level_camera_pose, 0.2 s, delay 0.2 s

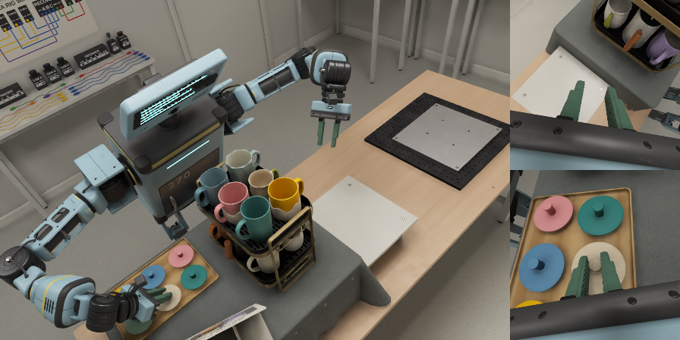R -430 982 535, 42 71 56, 79 1 -61, 17. L 94 784 888, -23 82 -53, -92 0 40, 31. Base. Camera 1237, -11 69 71, 99 16 0
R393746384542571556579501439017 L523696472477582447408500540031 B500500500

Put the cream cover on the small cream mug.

R393742384542571556579501439000
